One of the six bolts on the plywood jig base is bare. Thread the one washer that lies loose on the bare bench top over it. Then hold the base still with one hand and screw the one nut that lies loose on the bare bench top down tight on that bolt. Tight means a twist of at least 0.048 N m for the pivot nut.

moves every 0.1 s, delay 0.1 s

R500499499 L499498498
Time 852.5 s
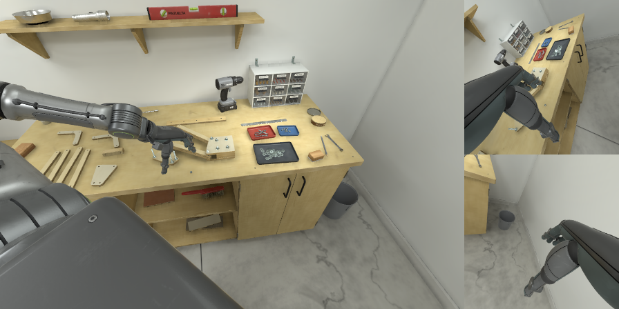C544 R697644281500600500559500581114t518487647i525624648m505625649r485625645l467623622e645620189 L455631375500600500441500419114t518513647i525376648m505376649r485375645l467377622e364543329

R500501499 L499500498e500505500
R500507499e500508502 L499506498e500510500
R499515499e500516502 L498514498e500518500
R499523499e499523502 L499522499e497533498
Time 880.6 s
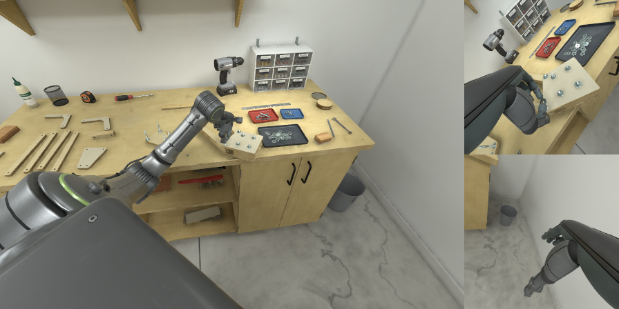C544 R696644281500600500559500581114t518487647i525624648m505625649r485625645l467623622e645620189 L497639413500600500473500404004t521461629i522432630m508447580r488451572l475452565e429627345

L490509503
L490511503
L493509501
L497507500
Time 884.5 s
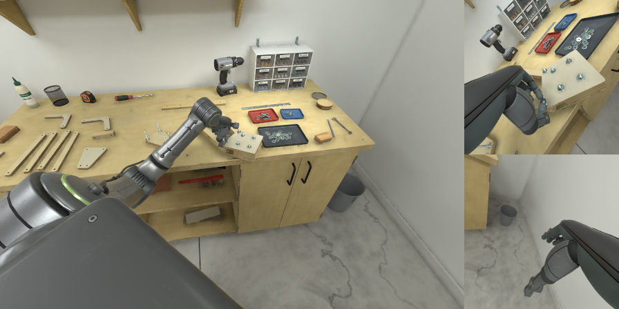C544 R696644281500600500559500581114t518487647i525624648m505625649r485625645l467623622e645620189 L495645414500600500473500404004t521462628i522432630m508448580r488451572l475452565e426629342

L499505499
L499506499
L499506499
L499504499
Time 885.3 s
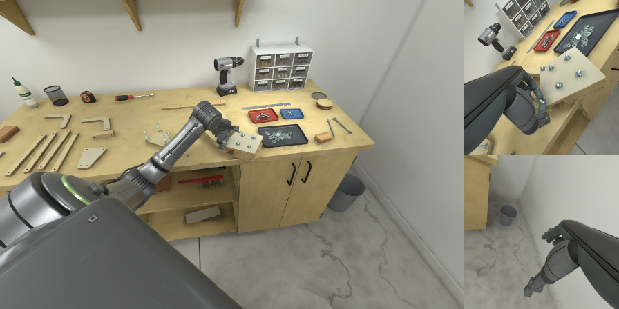C544 R696644281500600500559500581114t518487647i525624648m505625649r485625645l467623622e645620189 L495648414500600500473500404004t521462628i522432630m508448580r488451572l475452565e426631340

hold
L499499499
Lt500498499i500502499
Lt501500500i500501500
Lt500501500i500499500
hold
Lt500502500i500498500
Lt500504500i499494500m500500503r500500502l500500502
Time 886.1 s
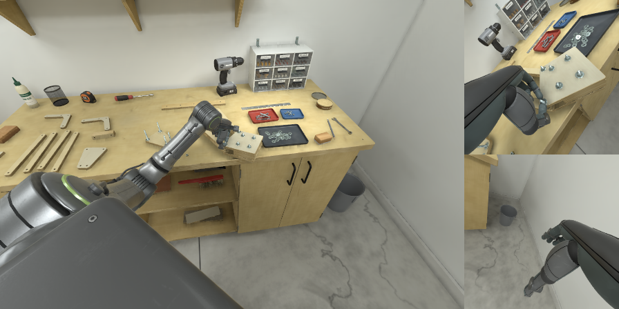C544 R696644281500600500559500581114t518487647i525624648m505625649r485625645l467623622e645620189 L495648414500600500473500404005t521462629i522431630m508448580r488451572l475452565e426631340

Li499493500m500501504l500502503
Lt499501500m500502505r500500502l501502503
Lt500499500m500501504r500500502l501501503
Lm499499503r500500502
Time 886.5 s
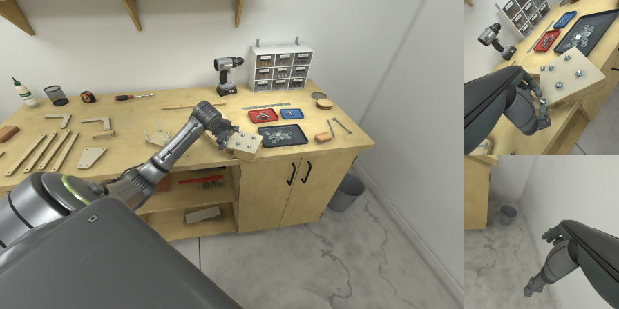C544 R696644281500600500559500581114t518487647i525624648m505625649r485625645l467623622e645620189 L495648414500600500473500404011t521466628i521425630m508449585r488451574l475454568e426631340

Lm499499502r500500502l500500502
L499498500r500500502
L499495500i500500499r500501502
L499490499
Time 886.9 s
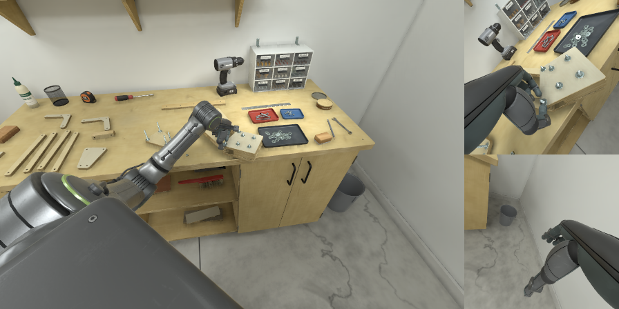C544 R696644281500600500559500581114t518487647i525624648m505625649r485625645l467623622e645620189 L495648414500600500473500404011t521465628i521424630m507449588r488451577l475454570e426631340

L500484499r500501501
L499479499
L499480499
hold
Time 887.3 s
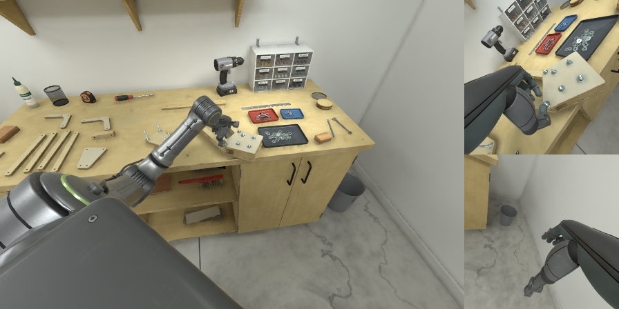C544 R696644281500600500559500581114t518487647i525624648m505625649r485625645l467623622e645620189 L495643414500600500473500404011t521465628i521424629m507449588r488452578l475454571e426629342

hold
hold
hold
Rt506503501i500503499m500501500
Rt540528501i502515493m500510499r500504499
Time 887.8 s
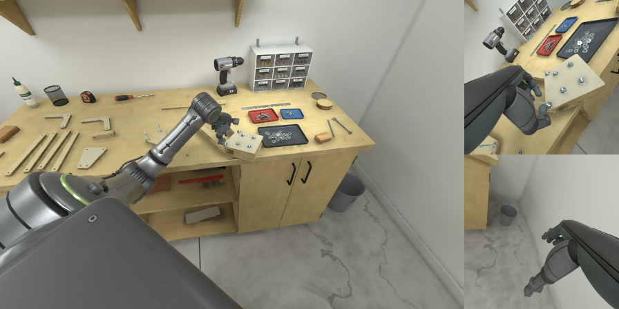C544 R696644281500600500559500581114t518487647i525624648m505625649r485625645l467623622e645620189 L495641414500600500473500404011t521465628i521424629m507449588r488452578l475454571e426627344

Rt567563486i504532481m500526494r498516495l497505497
Rt561593462i506540472m500543483r496530486l493509494
Rt517602445i505533473m501539480r495537477l489516487
Rt483575455i503517483m501528481r497524483l490517484
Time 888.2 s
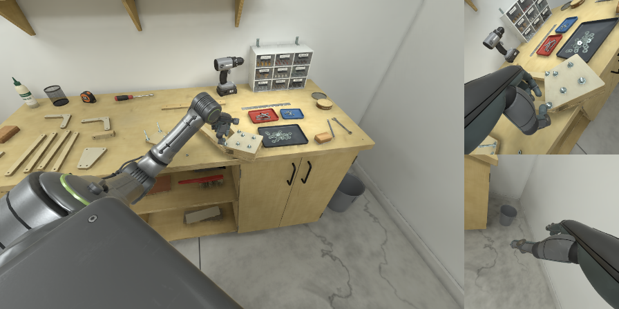C544 R696644281500600500559500581077t593565624i530660628m505662638r482649635l462629619e645620189 L495641414500600500473500404011t521465628i521424629m507449588r488452578l475454571e426627344

Rm500513488r498512490l493513487
Rt486511495i501504495m500507493r499507492
Rt492504499l498505495
Ri499499501m500492508r501497503
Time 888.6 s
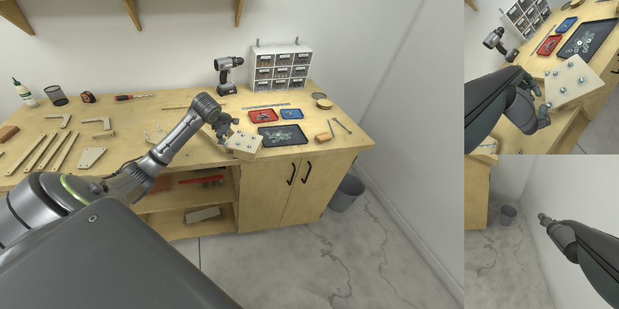C544 R696644281500600500559500581035t570621589i532667620m505682622r479670618l454642607e645620189 L495641414500600500473500404011t521465628i521424629m507449588r488452578l475454571e426627344

Rm500493507r501495506
Rm500494506
Ri500501499m500496503
Rm500496503
Rm500497502
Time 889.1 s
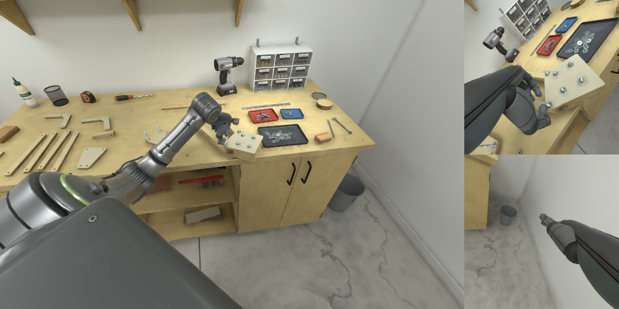C544 R696644281500600500559500581027t567623589i530664624m505673631r480666623l453645604e645620189 L495641414500600500473500404011t521465628i521424629m507449588r488452578l475454571e426627344

Ri500501499
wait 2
Ri500499500
hold
Ri500501499
Ri500504496
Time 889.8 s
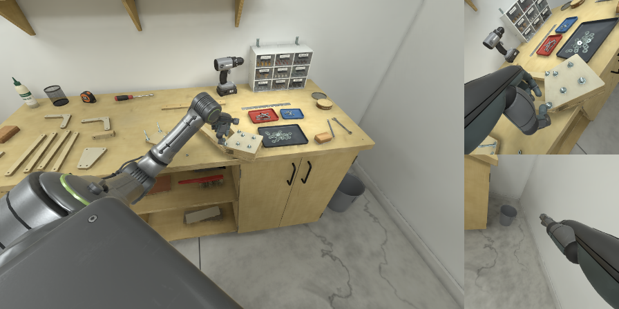C544 R696644281500600500559500581025t567623589i530661626m505671632r480666623l453645604e645620189 L495641414500600500473500404011t521465628i521424629m507449588r488452578l475454571e426627344

hold
Ri500501499
Ri500501499
R499498499
hold
R499498498
hold
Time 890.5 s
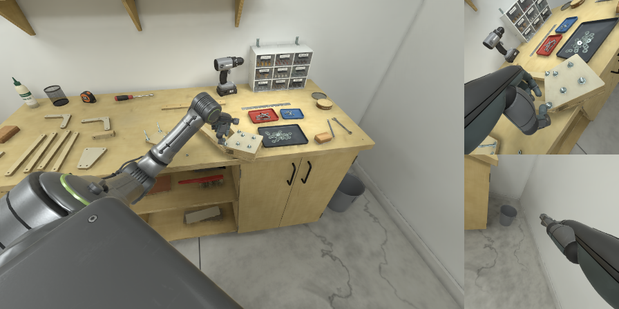C544 R696644281500600500559500581027t566623589i530664623m505671632r480666623l453645604e645620189 L495641414500600500473500404011t521465628i521424629m507449588r488452578l475454571e426627344

hold
hold
R494502509501497501500
R487507520501493502500
R479513536502488503500
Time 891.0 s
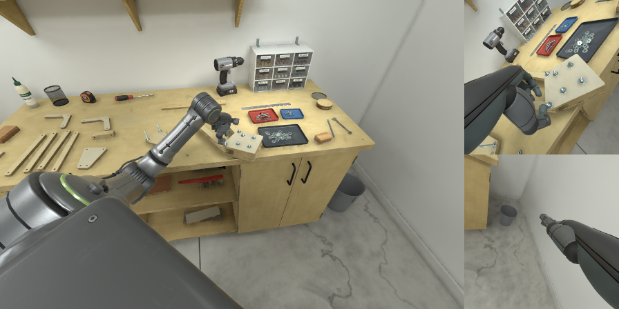C544 R696644281500600500558500581027t566623589i530664623m505671632r480666623l453645604e645620189 L495641414500600500473500404011t521465628i521424629m507449588r488452578l475454571e426627344

R472518546502485505500 L499499500
R467519553502483505500
R464517555503482505500
R462515554504481504500
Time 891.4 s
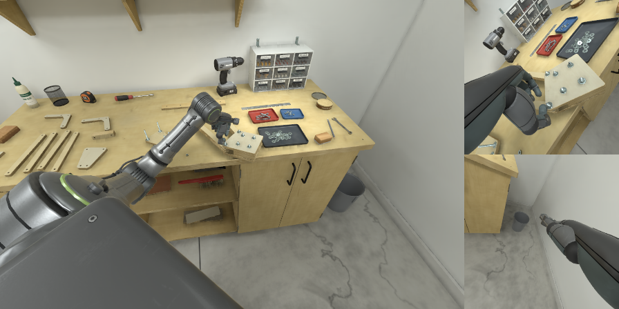C544 R687650296494600501544501590027t566623589i530664623m505671632r480666623l453645604e641624202 L495641414500600500473500404011t521465628i521424629m507449588r488452578l475454571e426627344

R460513553504482504500
R458511552504482504500
R456510551505482504500
R454508549505482503500 L500499499
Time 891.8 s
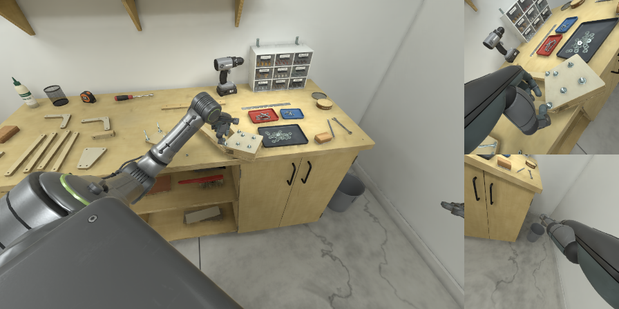C544 R674655315489599503523500597027t566623589i530664623m505671632r480666623l453645604e634627219 L495641414500600500473500404011t521465628i521424629m507449588r488452578l475454571e425627344

R453506548506483502500
R452504547506483502500
R450503546506483502500
R449502544506483502500
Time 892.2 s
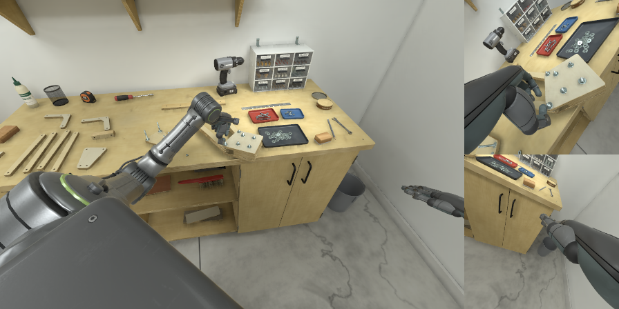C544 R658658332484599506502494600027t566623589i530664623m505671632r480666623l453645604e627628233 L495641414500600500473500404011t521465628i521424629m507449588r488452578l475454571e426627344

R447501542506483502500
R446499540506483502500
R444497539506483502500
R444496537507484502500
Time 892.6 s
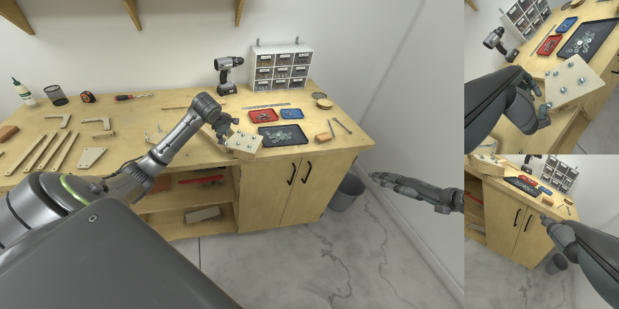C544 R639659348480598509481488597027t566623589i530664623m505671632r480666623l453645604e619626246 L495641414500600500473500404011t521465628i521424629m507449588r488452578l475454571e426627344

R443495536507484501500
R442495534507484501500
R441493532507484501500
R439493529507484501500
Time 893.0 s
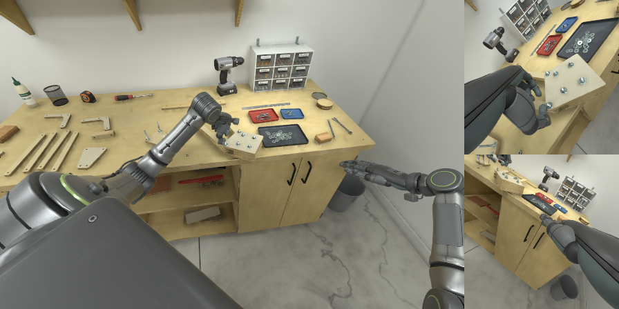C544 R619657361477597512462480590027t566623589i530664623m505671632r480666623l453645604e610623258 L495641414500600500473500404011t521465628i521424629m507449588r488452578l475454571e426627343

R438492527508484501500
R437492525508484501500
R437491524507484501500
R437490521507484501500
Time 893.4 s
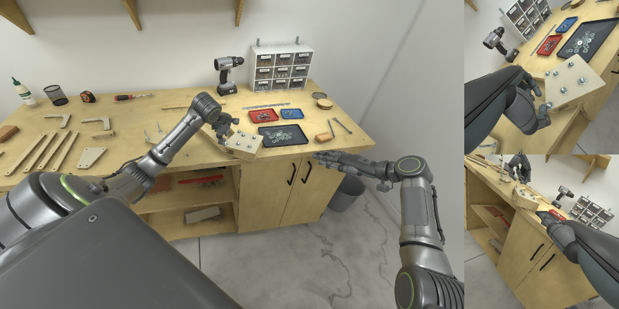C544 R598655372474595515446472579027t566623589i530664623m505671632r480666623l453645604e600620267 L495641414500600500473500404011t521465628i521424629m507449588r488452578l475454571e426627343

R436489519508485501500
R435489515508485501500
R434489514508485501500
R434489513508485501500
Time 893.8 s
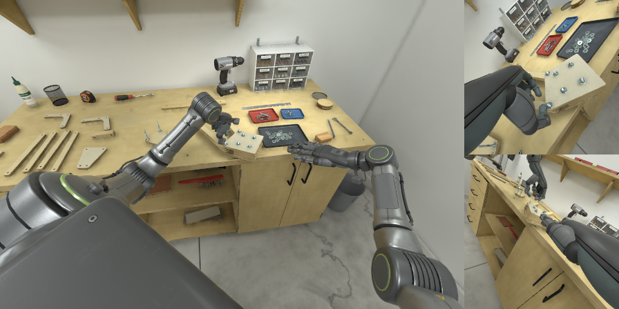C544 R575652379470594518432466565027t566623589i530664623m505671632r480666623l453645604e590616275 L495641414500600500473500404011t521465628i521424629m507449588r488452578l475454571e426627343

R436491513508485501500
R447499511506489501500
R461507510504493501500
R476513507
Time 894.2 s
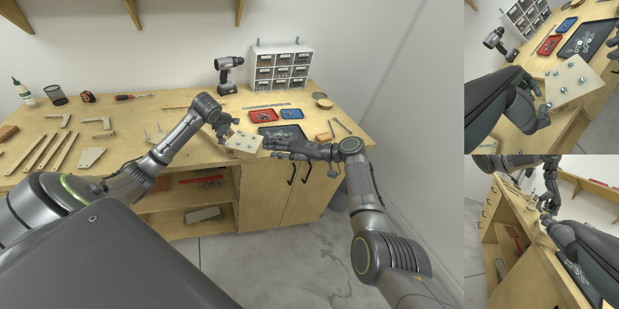C544 R553650385466592520422460549027t566623589i530664623m505671632r480666623l453645604e580610282 L495641414500600500473500404011t521465628i521424629m507449588r488452578l475454571e427627343

R485515506
R491512503
R494509501
R496504499
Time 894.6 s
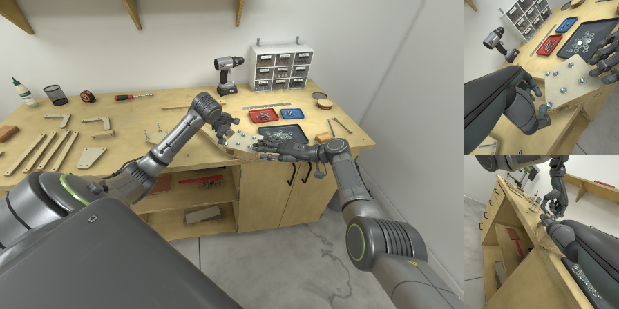C544 R546655388465591521421459546027t566623589i530664623m505671632r480666623l453645604e577603286 L495641413500600500473500404011t521465628i521424629m507449588r488452578l475454571e427627343

hold
hold
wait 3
R499499496
R499501496
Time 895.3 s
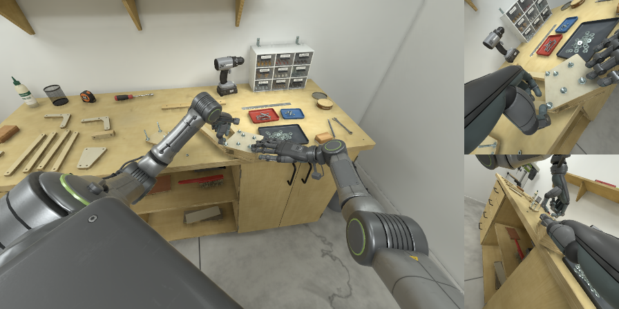C544 R545657389465591521421459546027t566623589i530664623m505671632r480666623l453645604e577601288 L495641413500600500473500404011t521465628i521424629m507449588r488452578l475454571e427627343

R499502496
hold
hold
R500498495
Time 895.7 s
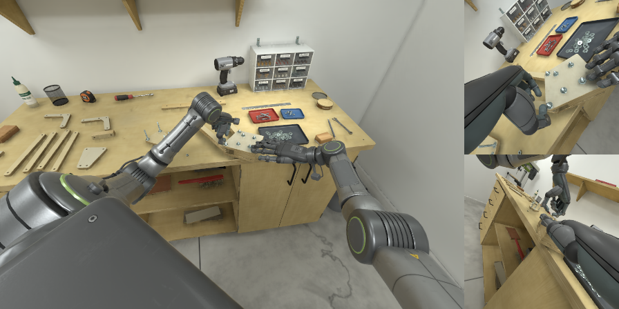C544 R545658389465591521422459546027t566623589i530664623m505671632r480666623l453645604e577600288 L495641413500600500473500404011t521465628i521424629m507449588r488452578l475454571e427627343

hold
hold
R499498496
hold
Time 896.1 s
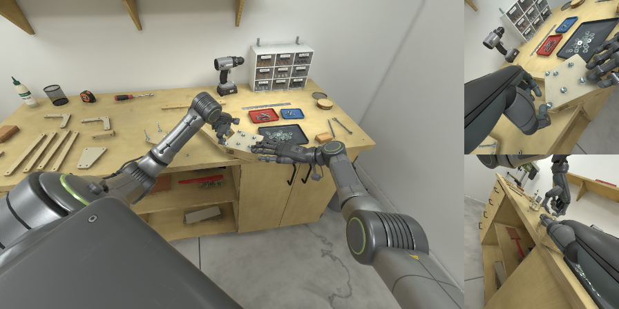C544 R545658389465591521422459546027t566623589i530664623m505671632r480666623l453645604e577600288 L495641413500600500473500404011t521465628i521424629m507449588r488452578l475454571e427627343

hold
hold
hold
R501499495500500499500
R502501494499500498500
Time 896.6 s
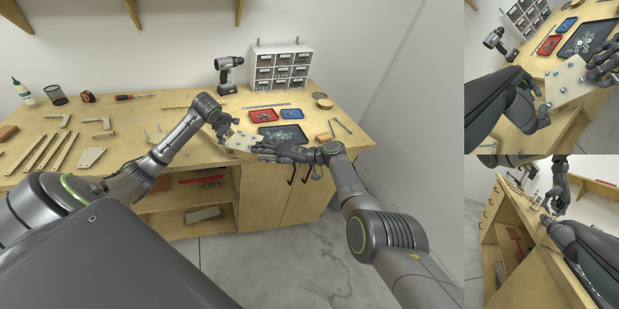C544 R545658389465591521421459546027t566623589i530664623m505671632r480666623l453645604e577600288 L495641413500600500473500404011t521465628i521424629m507449588r488452578l475454571e427627343

R502502494
R502501494499500498500
R502500495499500498500
R502500495m500498501
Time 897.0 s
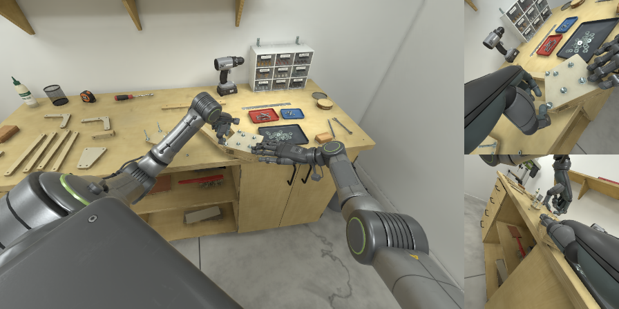C544 R546660388467592520420462547027t566623589i530664623m505673630r480666623l453645604e577600288 L495641413500600500473500404011t521465628i521424629m507449588r488452578l475454571e427627343

Rm499496503
Rm499494505
Rm499493507
hold
Rm499492507
R500500496499500499500m500491507
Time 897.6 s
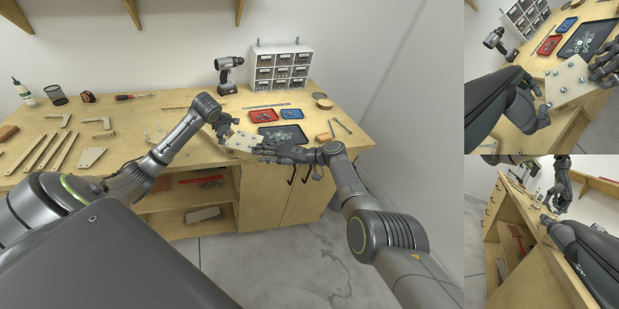C544 R547659388467592520420461547027t566623589i530664623m505672631r480666623l453645604e577600288 L495641414500600500473500404011t521465628i521424629m507449588r488452578l475454571e427627343

Rm500493505 L500499499
Rm500495504
Rm500495503
hold
R500500495 L495498498
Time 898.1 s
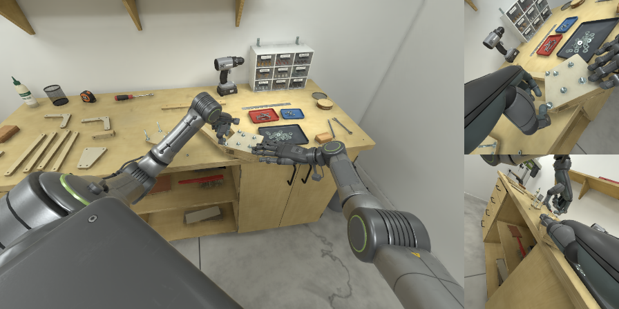C544 R547660388467592520420461547027t566623589i530664623m505673631r480666623l453645604e577599289 L495641414500600500473500404011t521465628i521424629m507449588r488452578l475454571e427627343

R500500495499500498500m500492506 L485497497500499500500
R501500495m500491508 L469496496500498500500
R501500495499500498500m500492507 L454495496500496500500
R501501495 L444496495500495500500
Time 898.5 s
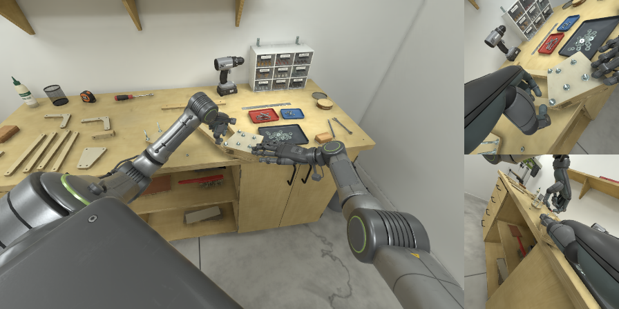C544 R546660388467592519420462546027t566623589i530664623m505673630r480666623l453645604e577599289 L490641413500600500474500404011t521465628i521424629m507449588r488452578l475454571e421625343

Rm500490508 L439496494500494500500
Rm500489509 L441500494500495500500
L447507495500495500500
L456514495500496500500
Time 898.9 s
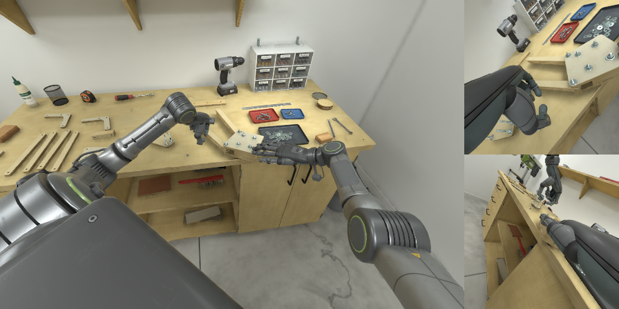C544 R547660388467592520420462546028t566623589i530664623m505673630r480666623l453645604e578599289 L471640412500600500480500402011t521465628i521424629m507449588r488452578l475454571e398613339

Rm501489508 L465520496500497500500
L472523497500498500500
Rm502489509 L478524497500498500500
L483521497
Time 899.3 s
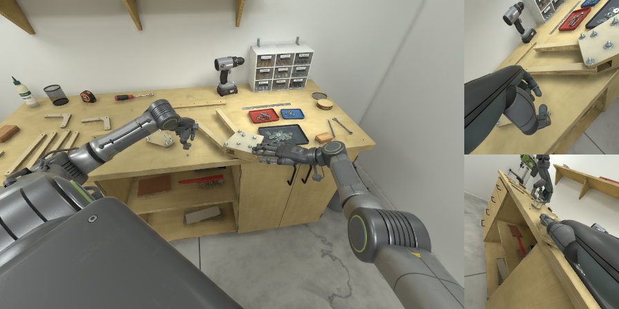C544 R547660388467592520420462546027t566623589i530664623m505673630r480666623l453645604e578599289 L457646411500600500484500401011t521465628i521424629m507449588r488452578l475454571e385607333

L487516497
Rm501489508 L492510498500499500500
Rm501490508
Rm500490508
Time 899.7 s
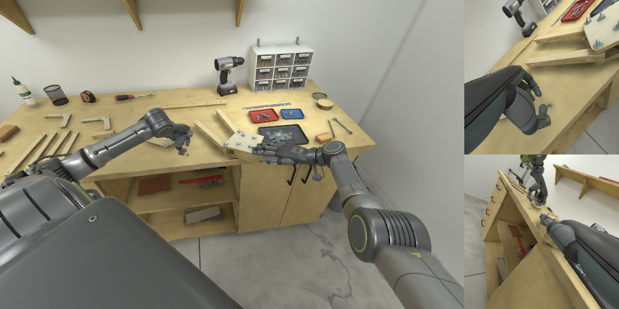C544 R547660388467592520420462546027t566623589i530664623m505673631r480666623l453645604e578599289 L452653410500600500485500401011t521465628i521424629m507449588r488452578l475454571e382608329

Rm500489508
Rm500489508 L500498499
R500501495m499489508
hold
hold
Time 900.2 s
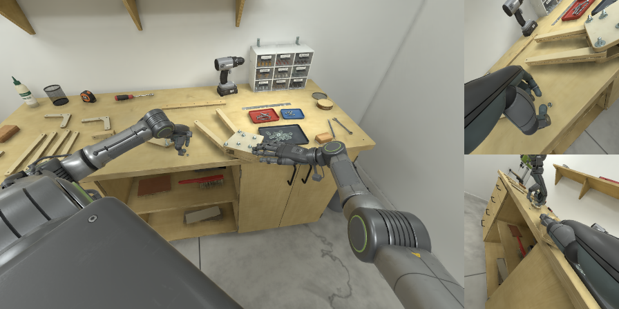C544 R547660388467592520420462546027t566623589i530664623m505673630r480666623l453645604e578599289 L452653410500600500485500401011t521465628i521424629m507449588r488452578l475454571e382608328

hold
Rm501489508
Rm502489508 L501499498
Rm503489508 L502498498
Rm503490508
Rm503491507
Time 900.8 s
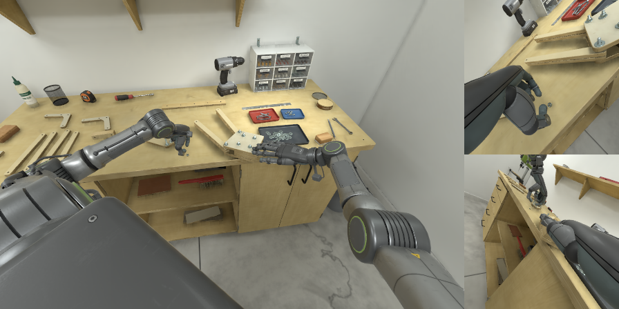C544 R547660388467592520420462546027t566623589i530664623m505672630r480666623l453645604e578599289 L452653410500600500485500401011t521465628i521424629m507449588r488452578l475454571e382608328

Rm502492507 L501499499
hold
Rm500492507
R500501495m500490508
Rm499489509 L500503499
Rm499489509 L501508499
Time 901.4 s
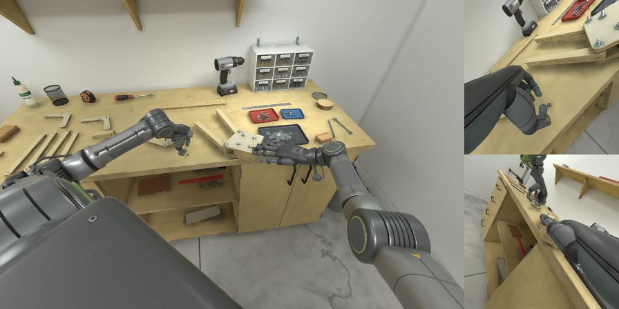C544 R547660388467592520420462547028t566623589i530664623m505673630r480666623l453645604e578600289 L452653410500600500485500401011t521465628i521424629m507449588r488452578l475454571e382608329

L501515500500501501500
L502519500
L501518500
L501514499501501500500
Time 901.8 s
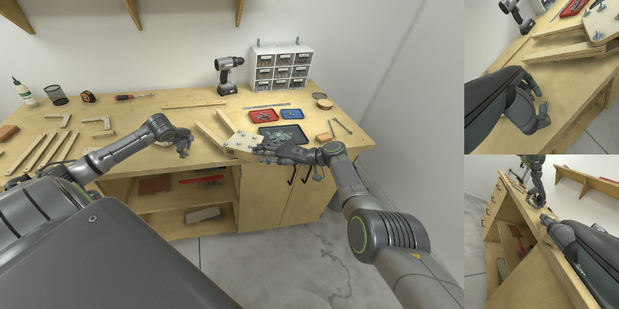C544 R547660388467592520420462546027t566623589i530664623m504673630r480666623l453645604e578600289 L452659411500600500485500401011t521465628i521424629m507449588r488452578l475454571e384612327

Rm501489508 L500510499
L500508499
Rm502489508 L500506499
L500504499
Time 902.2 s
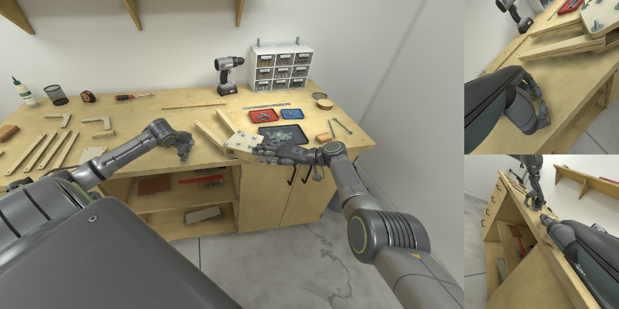C544 R547660388467592520420462546027t566623589i530664623m504673630r480666623l453645604e578600289 L453663411500600500484500401011t521465628i521424629m507449588r488452578l475454571e386616325

Rm503489508
Li500500501
hold
Rm502490508
Rm501491507 Lt499500500
Rm500492507
Lt499499500
Rm499492507 L499501498i499500501
Rm499490508 L499502498
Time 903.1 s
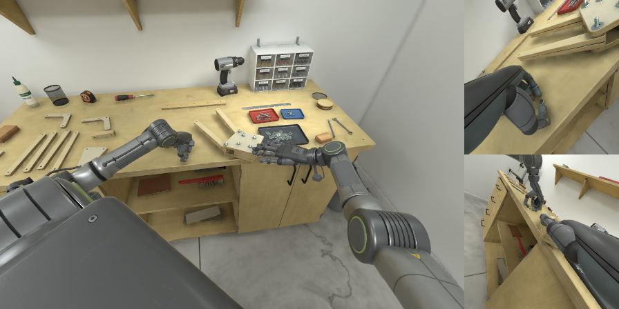C544 R547660388467592520420462546028t566623589i530664623m505673630r480666623l453645604e578600289 L452663411500600501484501401010t520464628i521424629m507449588r488452578l475454571e386616325

Rm499489509 L499503499
hold
Lt501500500
Rm501489508 Li499499502
Rm502490508 L499503498
Rm503489508 Lt501501500
hold
Lt500499500i500501501
Lt500496500i501504501
hold
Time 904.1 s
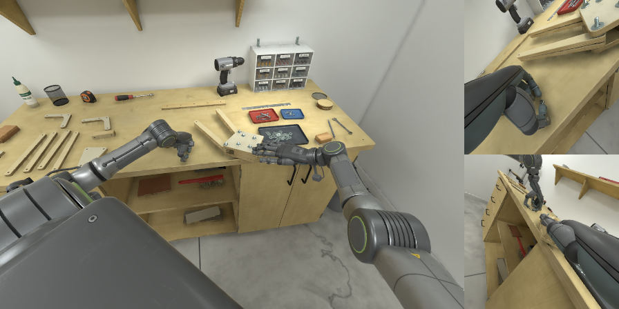C544 R547660388467592520420462547027t566623589i530664623m505672631r480666623l453645604e578599289 L452663411500600501484501401009t521464628i521425629m507449588r488452578l475454571e386617325

Li500504501
Rm501489508 Lt500498501i500504501
Rm500489508 Li500504501
Lt500498501i500504501
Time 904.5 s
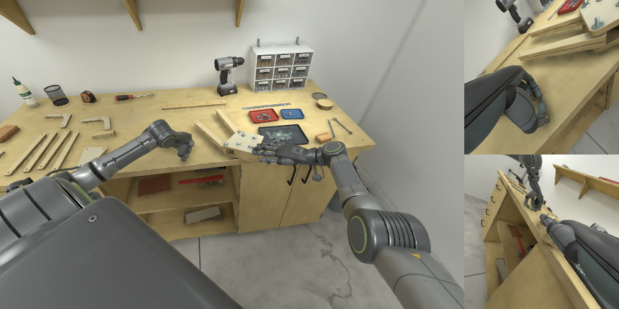C544 R547660388467592520420462547027t566623589i530664623m506672631r480666623l453645604e578600289 L452664411500600501484501401003t521460627i522429629m507449588r488452578l475454571e386617325

Rm500490508 Lt500497500i500504501
Lt499496500i500504501
Rm500491507 Lt500501500i500500501
Rm501491508 Lt500499499i500501499m500500499r500500499l500500499
